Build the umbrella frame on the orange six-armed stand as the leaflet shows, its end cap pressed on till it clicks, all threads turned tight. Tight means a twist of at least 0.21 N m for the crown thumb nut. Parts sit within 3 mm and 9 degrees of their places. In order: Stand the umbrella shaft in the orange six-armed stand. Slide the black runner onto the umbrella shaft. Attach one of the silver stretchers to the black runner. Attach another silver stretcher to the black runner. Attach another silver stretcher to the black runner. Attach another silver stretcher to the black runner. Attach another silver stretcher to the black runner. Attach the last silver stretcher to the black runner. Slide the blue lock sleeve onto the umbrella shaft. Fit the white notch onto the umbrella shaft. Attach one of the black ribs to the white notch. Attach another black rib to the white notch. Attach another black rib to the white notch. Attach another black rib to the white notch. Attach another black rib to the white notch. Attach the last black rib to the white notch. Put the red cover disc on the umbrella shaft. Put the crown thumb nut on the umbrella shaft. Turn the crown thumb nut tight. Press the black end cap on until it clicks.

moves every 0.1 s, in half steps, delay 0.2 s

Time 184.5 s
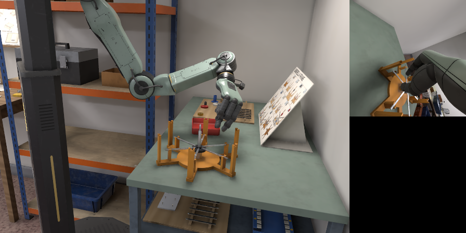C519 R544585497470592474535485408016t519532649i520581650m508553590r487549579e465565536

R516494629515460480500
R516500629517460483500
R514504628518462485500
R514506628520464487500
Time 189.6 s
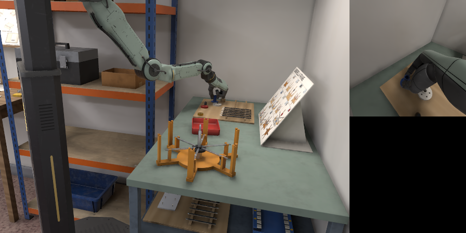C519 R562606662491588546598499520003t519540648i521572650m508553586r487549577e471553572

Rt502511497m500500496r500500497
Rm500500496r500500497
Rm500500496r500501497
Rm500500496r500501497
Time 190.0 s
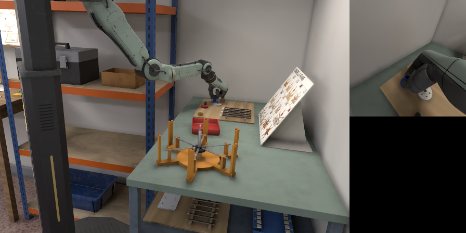C519 R562606662491588546598499520003t519541648i522572650m508553582r487549573e471553572

R500494500
R500486500m500501497r500501497
R500480500
R500476500
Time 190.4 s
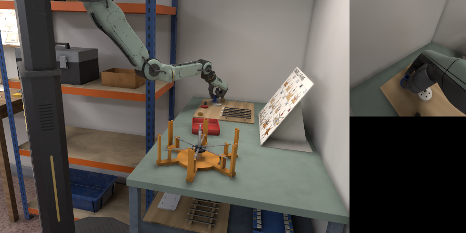C519 R562605662491588546598499520003t519541648i522572650m508553578r487550570e471553572

R500474500r500501499
R500474500
R500480500
R500486500
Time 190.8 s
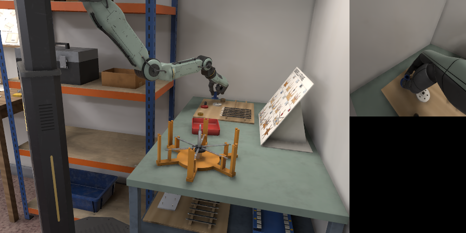C519 R562599662491588546598499520003t519541648i522572650m508554576r487551568e471553572

hold
R500498500
hold
hold
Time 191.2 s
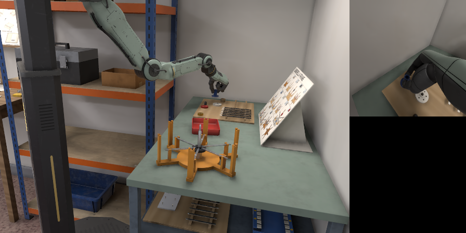C519 R562597662491588546598499520003t519541648i522572650m508554576r487551568e471553572

R497486482500502500500
R493472460500506500500
R488468430500510502500
R485470403498514502500
R482476383498516502500
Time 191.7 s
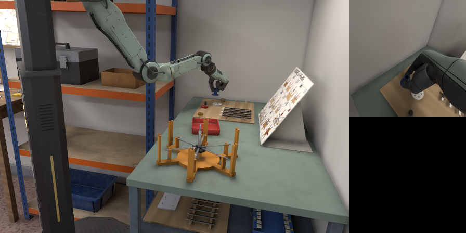C519 R560592654493588547599500516003t519541648i522572650m508554576r487551568e467557567

R478480375498518502500
R476482371498520504500
R474482371498522504500t503511497
R474484373498522502500
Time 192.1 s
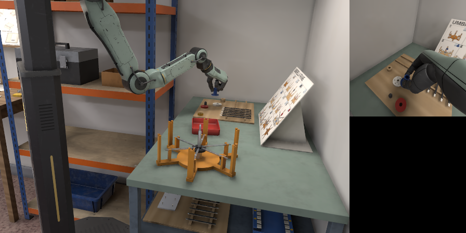C519 R556587630498588547600500503003t519541648i522572650m508554576r487551568e459564557

R474484373498522502500
R472484373498524502500
R472484373498526502500
R472482373500526502500
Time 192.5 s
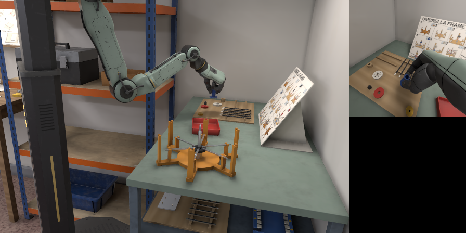C519 R550583602506589546599501486003t520541648i522572650m508554576r487551568e447571545

R472482373500526502500
R470480373498526502500
R470478373498526502500
R470476375498528502500
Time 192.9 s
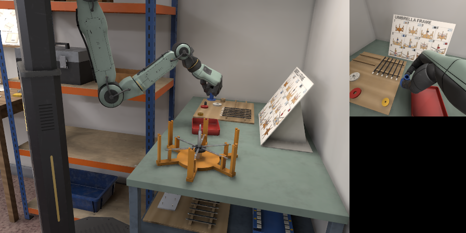C519 R543578571515588544593502464003t520541648i522572650m508554576r487551568e433574536

R470476375498528500500
R472476375496528500500
R472474375496528500500
R472472375498526500500
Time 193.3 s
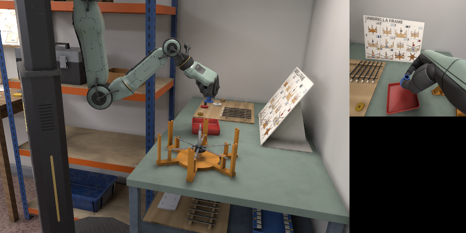C519 R536573543524589540584502445003t520541648i522572650m508554576r487551568e425575533

R472474375498526502500
R472476375498526500500
R472478375498526500500
R474480375498526500500
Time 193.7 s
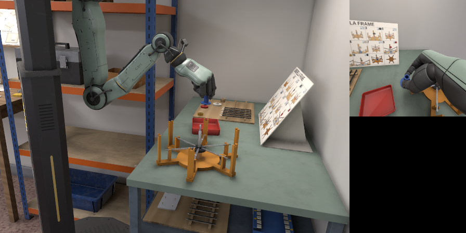C519 R531568519531588535573501432003t520541648i522572650m508554576r487551568e425575532

R476484377498526500500
R477494387498522502500
R481504403498518500500
R484518423498516500500
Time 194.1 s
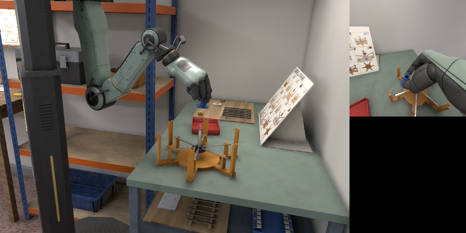C519 R525564492537588529559501420003t520541648i522572650m508554576r487551568e428575529

R490528446498512500500
R493534470
R496534488
R500520496498502500500
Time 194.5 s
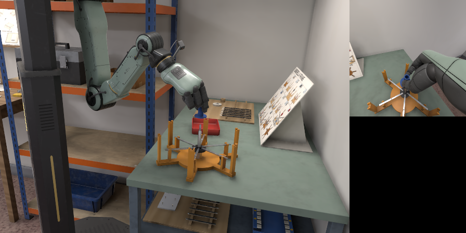C519 R522569476540588525552501414003t520541648i522572650m508554576r487551568e427575528

hold
hold
hold
hold
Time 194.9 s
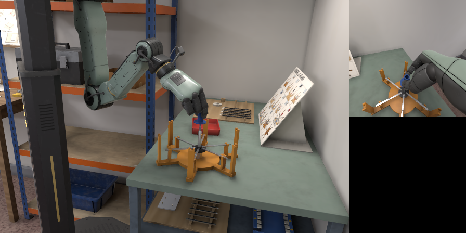C519 R522572476540588524551500414003t520541648i522572650m508554576r487551568e426575529

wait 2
R500502500
R500506502498500500500
R502510502
R502510502
R500510502
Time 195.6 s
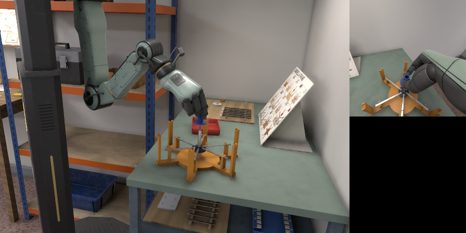C519 R522573476540589523551499414003t520541648i522572650m508554576r487551568e425575530

R500510500
R500510500
R500510500
R500510500
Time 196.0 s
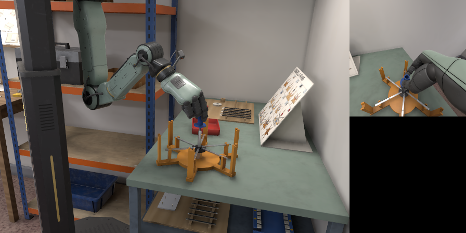C519 R522575476540589523551499414003t520541648i522572650m508554576r487551568e424575530

R500510500
R500510500
R500510500
R500512500
